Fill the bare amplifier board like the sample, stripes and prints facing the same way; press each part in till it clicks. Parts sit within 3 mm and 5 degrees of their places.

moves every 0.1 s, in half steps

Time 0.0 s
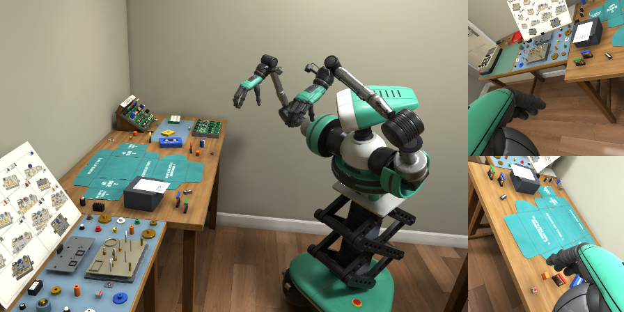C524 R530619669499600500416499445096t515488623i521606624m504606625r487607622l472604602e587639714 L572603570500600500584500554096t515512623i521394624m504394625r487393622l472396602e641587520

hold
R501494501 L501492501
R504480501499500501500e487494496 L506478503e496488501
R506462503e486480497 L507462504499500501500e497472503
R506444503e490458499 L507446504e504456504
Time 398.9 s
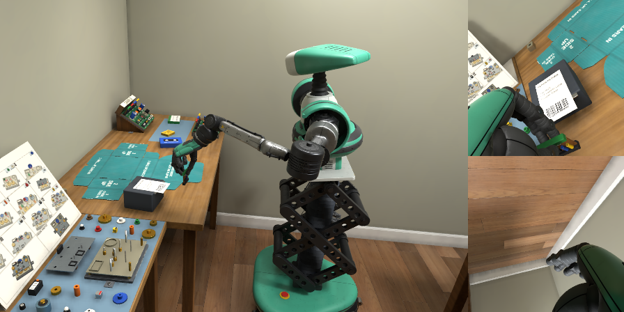C524 R667775678591501458527575560096t515488623i521606624m504606625r487607622l472604602e634672676 L470649547500600500599500490003t515464624i524447626m507444625r490457555l478458551e563607491

Lt503489497m499506497 B515490452
B517488442
L497500503 B520486433
B522485426
B523483420
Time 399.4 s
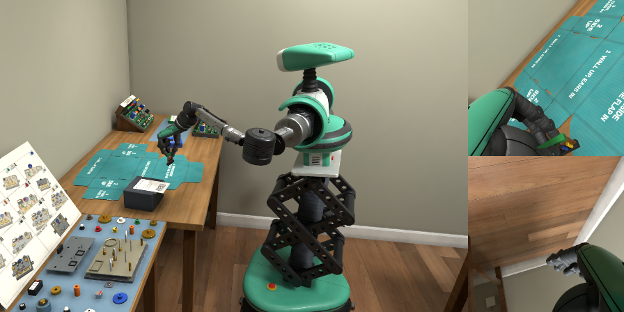C524 R672775672579501439540575552096t515488623i521606624m504606625r487607622l472604602e639672677 L450649588501600500595499468004t516464624i524447626m506445625r490457555l478458551e531607511

B524483417
B525482415
B525483416
B524483418
B522484422
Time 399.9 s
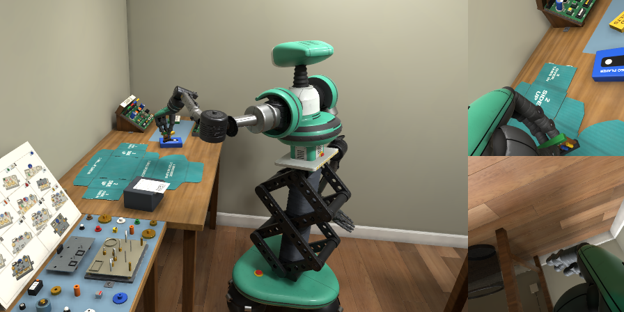C524 R676775663558501419553575539096t515488623i521606624m504606625r487607622l472604602e645672677 L439649646501600499582499442004t516464624i524447626m506445625r490457555l478458551e494607549

B521485428
B519487436
B516489446
Lt501488496m500504498 B513491457
B509494469
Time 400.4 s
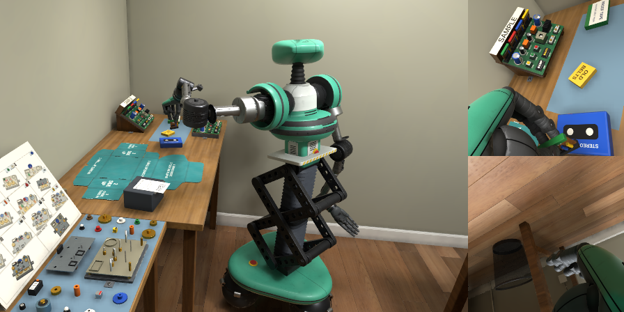C524 R677775656541501409560576527096t515488623i521606624m504606625r487607622l472604602e650672676 L441649686500600499569499427004t515464624i524447626m506445625r490457555l478458551e476607582

B506497482
hold
hold
hold
hold
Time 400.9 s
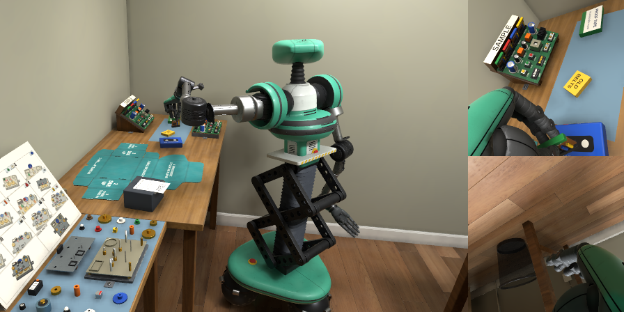C524 R677775655539501408560575526096t515488623i521606624m504606625r487607622l472604602e651672675 L442649690500600499567499426004t515464624i524447626m507444625r490457555l478458551e473607587

hold
hold
hold
hold
L510500521500488500500
L521500547499474501500
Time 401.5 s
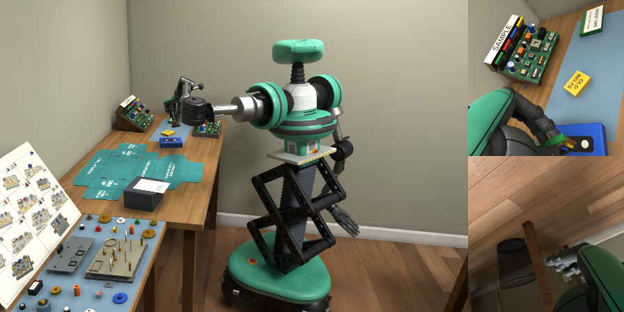C524 R677775655539501408560575526096t515488623i521606624m504606625r487607622l472604602e651672676 L443649691501600499569499428004t515464624i524447626m507444625r490457555l478458551e473607588

L535500578499458504500
L541502595500448506500
L545508605500442506500
L548516605500440506500e489502658
L548526605500440506500e506504661
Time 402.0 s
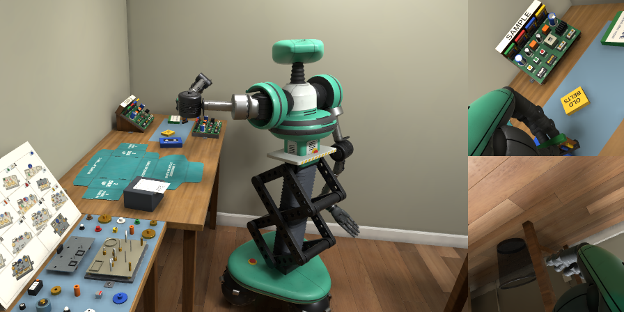C524 R677775656539501408560576526096t515488623i521606624m504606625r487607622l472604602e651672675 L451650710498600498591501459004t515464624i524447626m507444625r490457555l478458551e467609619

L547534600501442507500e523510658
L542546591501448504500
L535554578501456504500
L524552552501470504500
L514544528500484503500
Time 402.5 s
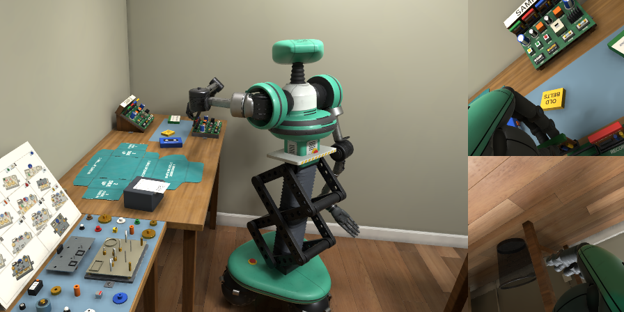C524 R677775656539501408560576526096t515488623i521606624m504606625r487607622l472604602e651672675 L462662734495600497600505504004t515464624i524447626m507444625r490457555l478458551e475613651

L504528510501494501500
L500514503
L500504500
hold
hold
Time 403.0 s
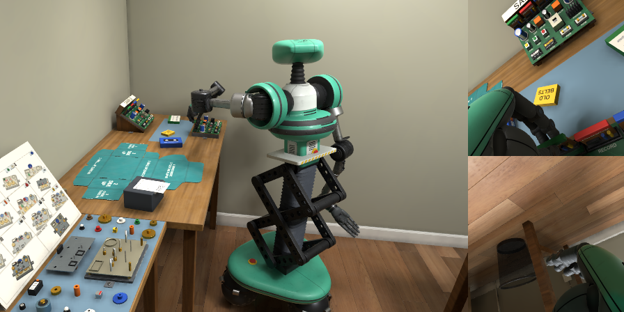C524 R677775655539501408560576526096t515488623i521606624m504606625r487607622l472604602e651672675 L462666735494600498600506507004t515464624i524447626m507444625r490457555l478458551e476615653

L503502500501502496500
L503506500501504493500
L501506499501504493500
L500504500
L500504500
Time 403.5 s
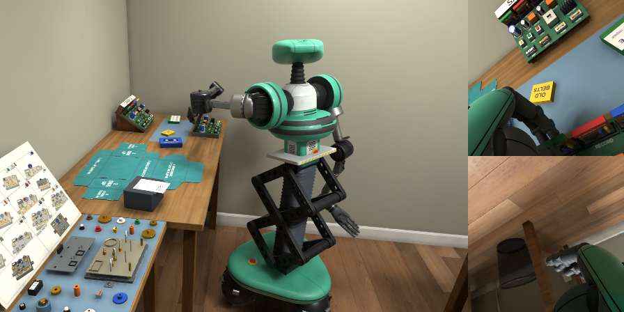C524 R677775655539501408560576526096t515488623i521606624m504606625r487607622l472604602e651672675 L463668735498600499600502505004t515464624i524447626m507444625r490457555l478458551e475616652

L500506500
L500508500500496500500
L499508499
L500504500500500500500
L500500500500506500500
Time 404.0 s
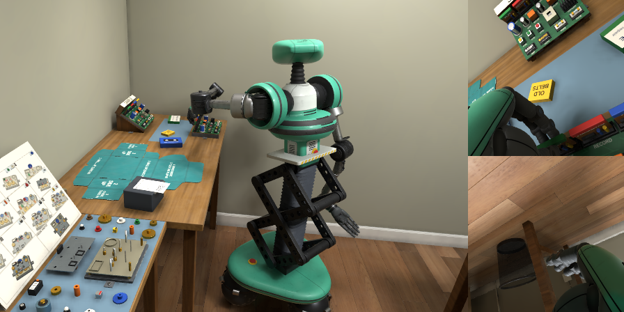C524 R677775656539501408560576526096t515488623i521606624m504606625r487607622l472604602e651672675 L463669735498600499600502506004t515464624i524447626m507444625r490457555l478458551e476617652

hold
L500500500500500500500
L500500500
hold
hold
L500494500
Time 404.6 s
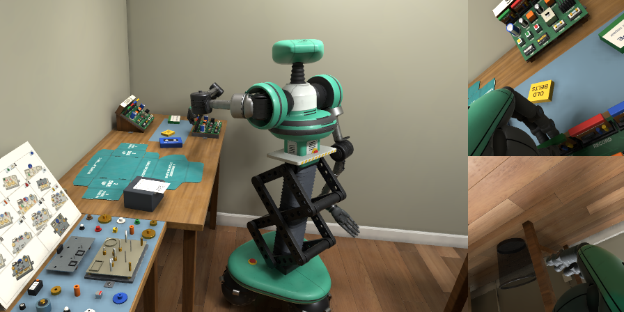C524 R677775655539501408560576526096t515488623i521606624m504606625r487607622l472604602e651672675 L463669735498600499600502505004t515464624i524447626m507444625r490457555l478458551e475617652

L500488500
L500486500
L500490500
hold
hold
hold
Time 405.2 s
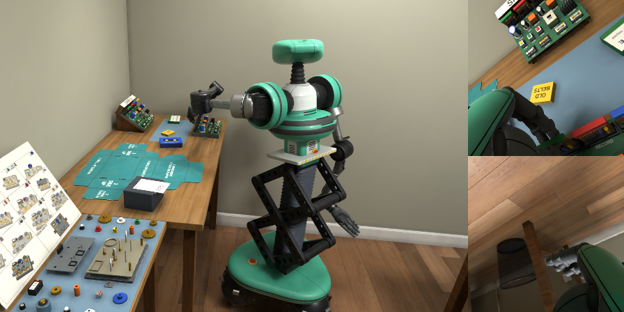C524 R677775655539501408560576526096t515488623i521606624m504606625r487607622l472604602e651672675 L463667735498600498600502505004t515464624i524447626m507444625r490457555l478458551e475616652

L500498500499498501500
L501500499497496503500
hold
L500504500e501494504
L500504500
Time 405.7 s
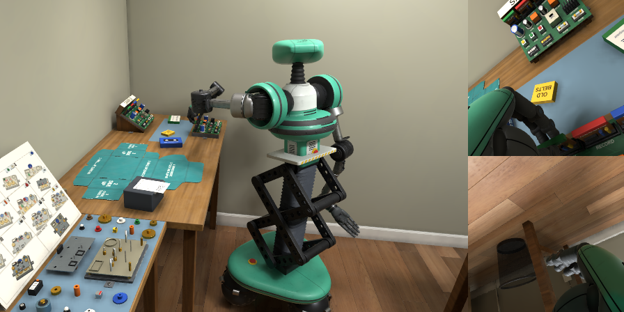C524 R677775655539501408560576526096t515488623i521606624m504606625r487607622l472604602e651672675 L463667735497600497600503507004t515464624i524447626m507444625r490457555l478458551e476616653

L500506500
L501508499500498500500
L500508500500496500500
L500506500500500500500
L499504499499506499500
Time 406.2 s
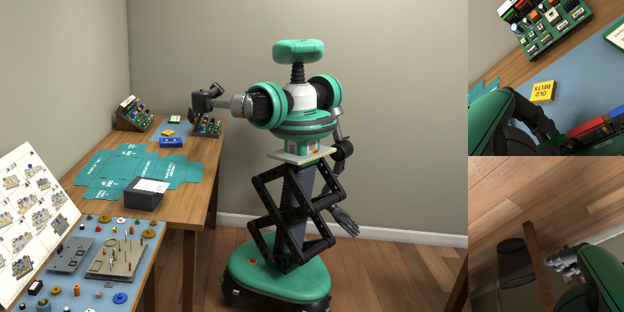C524 R677775656539501408560576526096t515488623i521606624m504606625r487607622l472604602e651672675 L463669735497600497600503507003t515464624i524447626m507444625r490457555l478458551e476616653

hold
L500504497500500500500
hold
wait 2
Lt501494499i499503499m499502499
Lt499500500i500501500m500501500
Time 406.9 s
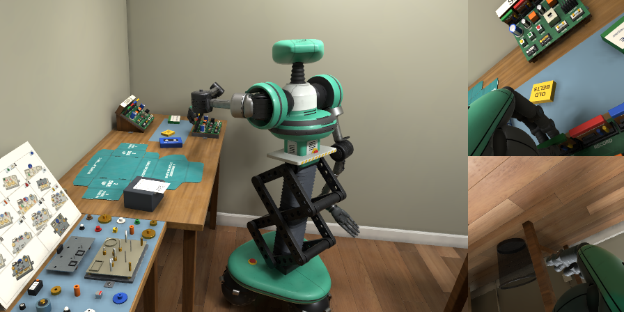C524 R677775655539501408560576526096t515488623i521606624m504606625r487607622l472604602e651672675 L463669735497600497600503506004t515465625i524446626m506444625r490457555l478458551e476616653

Lt500501500i500499500m500499500
Lt500501500i500498500m500498500
L499502499t500502500i500497500m500497500
Lt500502500i500497500m500497500
Lt500504500i500493500m500495500r500502504l500502503
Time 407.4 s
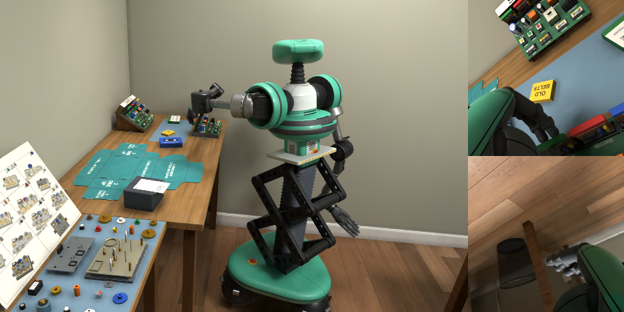C524 R677775655539501408560576526096t515488623i521606624m504606625r487607622l472604602e651672675 L463669735497600497600503506011t515468625i524443626m506441625r490457556l478458551e476616653

Lt500502500l500501503
Lr500502507l501502506
Lr500500504l501500504
L500494500r500500504l500500503
L500484500l500500502
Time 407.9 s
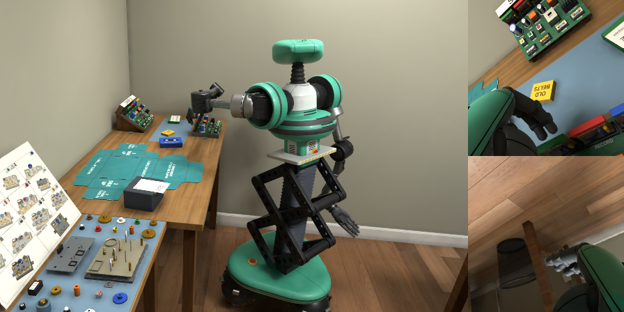C524 R677775655539501408560576526096t515488623i521606624m504606625r487607622l472604602e651672675 L463669735497600497600503506017t515469625i524437626m506437625r490459563l478460557e476616653

L500478500r500500502
L500478500
L501486499r500501501l500500501
L501492499r500501501
Lr500501501l501501501
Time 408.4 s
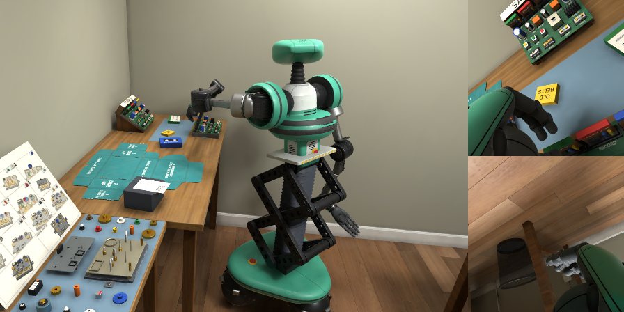C524 R677775655539501408560576526096t515488623i521606624m504606625r487607622l472604602e651672675 L463665735497600497600503506017t515469625i524437626m506437625r490460565l478460559e476615653

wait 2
Lt500494499i500507499m500505500
hold
Lt500495500i500506500m500505500
Lt500497500i500504500m500505500
Lt500497500i500505500m500505500
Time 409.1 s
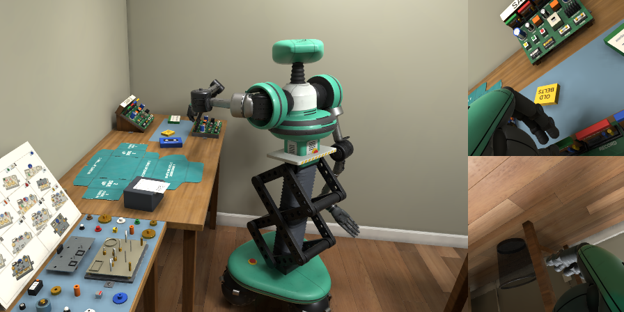C524 R677775655539501408560576526096t515488623i521606624m504606625r487607622l472604602e651672675 L463665735497600497600503506004t515463624i524445626m506443625r490460566l479461559e476615653

Lt500496500i500505500m500505500
Lt500496500m500504500
Lt500496500m500503500
L503500500501506499500t500498499i499502499m500502499
L506500500504520493500t500493497i498504498m500504498r500499498l500500498
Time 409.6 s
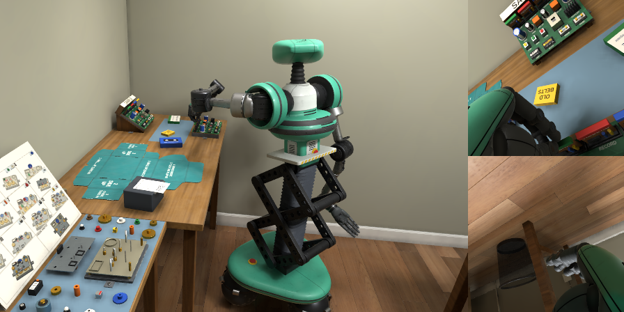C524 R677775655539501408560576526096t515488623i521606624m504606625r487607622l472604602e651672675 L463665735497600497600503505000t515459624i524449626m506449625r490460566l479461559e475615652

L506502497506524492500t500494498i499503499r500500497
L503508497t500496499m500502499r500500497l500500497
L501514499r500500497
L500518500l500499498
L500524500500500500500r500499498
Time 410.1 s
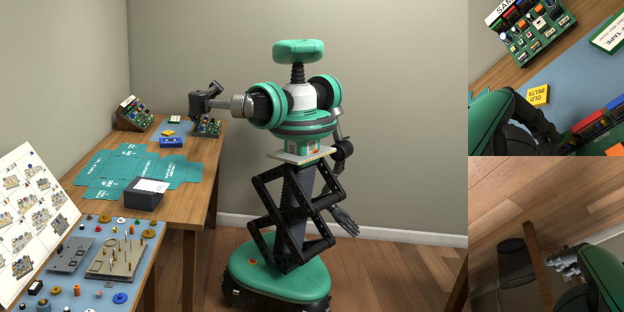C524 R677775655539501408560576526096t515488623i521606624m504606625r487607622l472604602e651672675 L464666735501600500600499494000t515459624i523451625m507450625r490460562l479461556e474616648

L500530500
L500532500
L500534500
L503522500
L504504499i500499500e499492501
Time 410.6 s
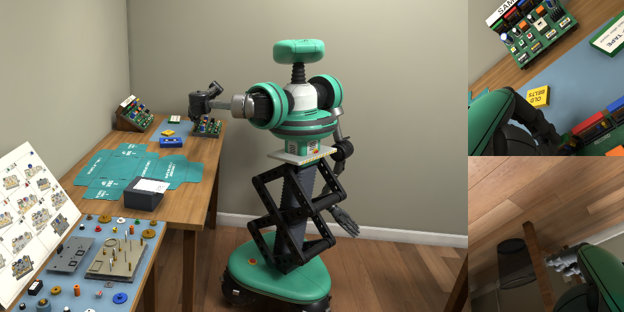C524 R677775655539501408560576526096t515488623i521606624m504606625r487607622l472604602e651672676 L464666735500600502600500494000t514460624i523452625m507450624r490459561l479460555e474616648

L504486499
L503468500
L500456500t501496499
L501462499
L501478499
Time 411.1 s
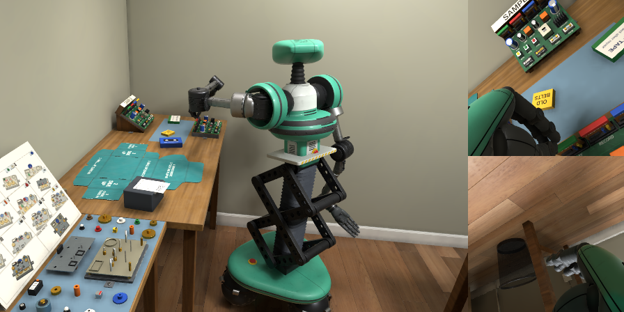C524 R677775655539501408560576526096t515488623i521606624m504606625r487607622l472604602e651672675 L464659735501600500600499494000t515459624i523450625m507450625r490459561l479460555e473613648

hold
L499498501
hold
hold
hold
B501508506
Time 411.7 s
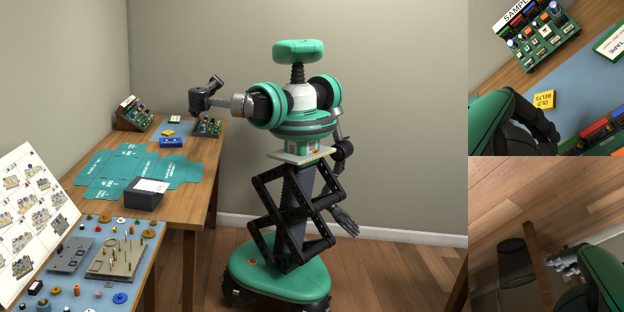C524 R677775656539501408560576526096t515488623i521606624m504606625r487607622l472604602e651672675 L464658735501600500600499494000t515459624i523450625m507450625r490459561l479460555e473612648

B503521518
B505537531
B507549541
B507559548
B508562552
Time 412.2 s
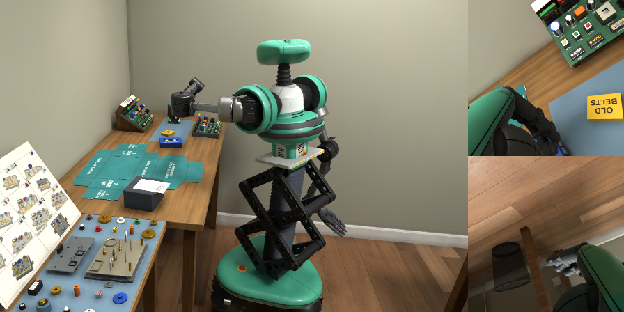C524 R657775654551501414556576534096t515488623i521606624m504606625r487607622l472604602e632672671 L436659706501600500600499507000t515459624i523450625m507450625r490459561l479460555e458612625

B507561551
B507554546
B505545538
B504531527
B502515513
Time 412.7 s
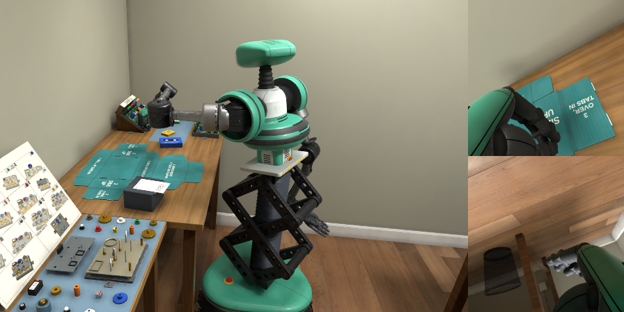C524 R637774648562501421551575541096t515488623i521606624m504606625r487607622l472604602e607672661 L410659670501600501598499520000t515459624i523450625m507450625r490459561l479460555e442612590

hold
hold
hold
hold
hold
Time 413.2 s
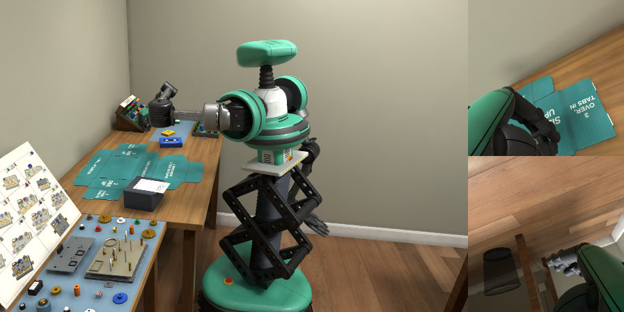C524 R637775649562501421551575541096t515488623i521606624m504606625r487607622l472604602e607672661 L411658671501600500598499520000t515459624i523450625m507450625r490459561l479460555e442612589

hold
hold
hold
hold
hold
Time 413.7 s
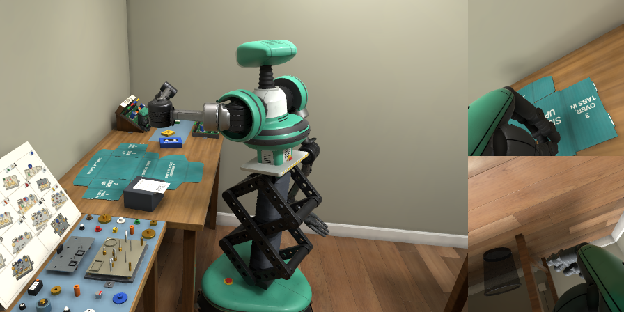C524 R637775649562501421551576541096t515488623i521606624m504606625r487607622l472604602e607672661 L411658671501600500598499520000t515459624i523450625m507450625r490459561l479460555e442612589

L487500473500504500500t500498499i500501500m499500500
L475500443500508500500t500507500i501491501m500491501r500500502l500500501
L459500408500510500500t500519501i502480502m501479501r500501503l500500502
L452500387500514500500t500524500i501477500m500477500r500502503e501494383
L445500374500516500500i499482499m500483500r500501503l500500502e511492373
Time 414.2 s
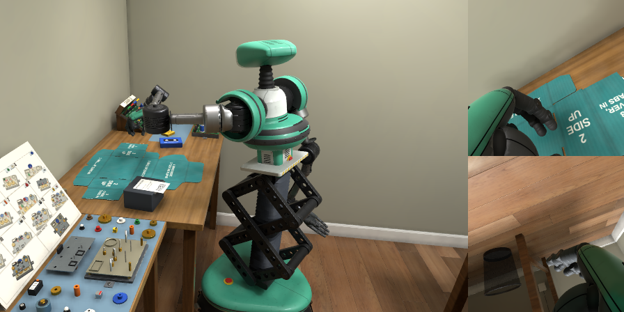C524 R637775649562501421551575541096t515488623i521606624m504606625r487607622l472604602e607672661 L402659652500600500599500512035t515478625i525429626m507428625r490461564l478460557e441612573

L445498374500516500500e521492377
L446500376500516500500t500503500e531494384
L445500377500516500500r500499501l501501502e538494391
L443502376500516500500e544492400
L443506376500516500500
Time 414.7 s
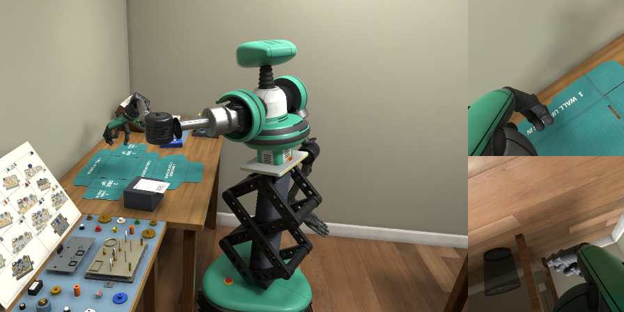C524 R637775649562501421551576541096t515488623i521606624m504606625r487607622l472604602e607672661 L388659621500600500600500498046t515484624i524423625m507423626r490460566l479461560e449610544

L443504376500514500500
L445506374500514500500
L446510376500516500500
L446512376500516500500
L445514377500516500500
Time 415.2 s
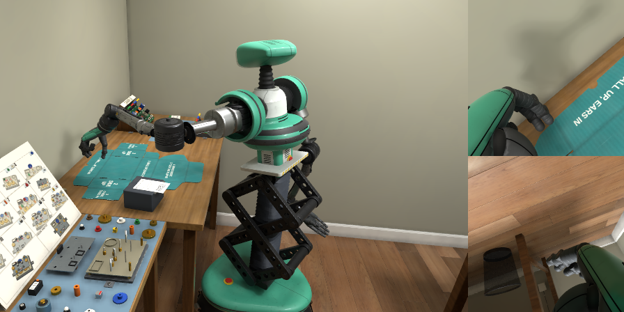C524 R637775649562501421551576541096t515488623i521606624m504606625r487607622l472604602e607672661 L374661590501600501599499484046t515484624i524423625m507423626r490460566l479461560e460609528

L445514377499516501500
L445520377499516501500
L448524380499516501500
L453530391500514500500
L459532408500512500500
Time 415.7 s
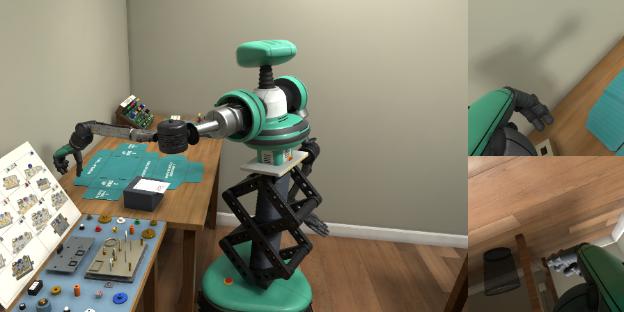C524 R637775649562501421551576541096t515488623i521606624m504606625r487607622l472604602e607672661 L361667561501600501596499472046t515484624i524423625m507423626r490460566l479461560e463609525

L470532436499508501500
L482530462499506501500
L493520482
hold
L500500500
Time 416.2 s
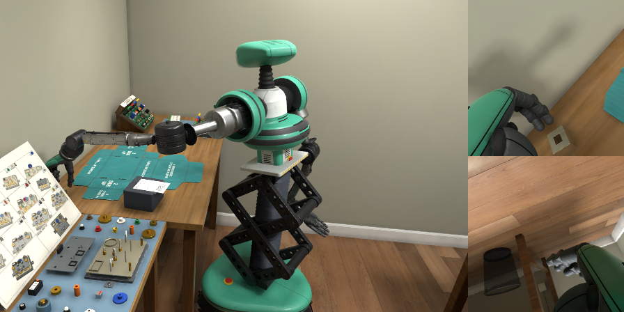C524 R637775649562501421551576541096t515488623i521606624m504606625r487607622l472604602e607672661 L357673553500600500595500469046t515484624i524423625m507423626r490460566l479461560e461611527

hold
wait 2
L489518503
L479536504e476508527
L482542504
L490530501
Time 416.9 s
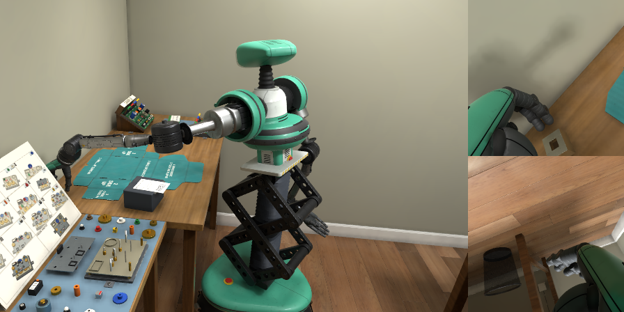C524 R637775649562501421551575541096t515488623i521606624m504606625r487607622l472604602e607672661 L354678554500600500595500469046t515484624i524423625m507423626r490460566l479461560e458612531

L500522500
L501512499
L500504500
hold
hold
hold
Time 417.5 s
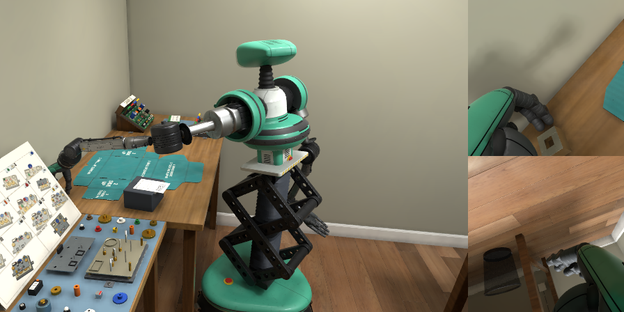C524 R637775649562501421551576541096t515488623i521606624m504606625r487607622l472604602e607672661 L354681554500600500595500469046t515484624i524423625m507423626r490460566l479461560e457613531

Lt500497500i500503500m500503500
Lt500494500i500505500m500506500
Li500505500
Lt500495500i500505500m500506500
Lt500496500i500505500m500506500
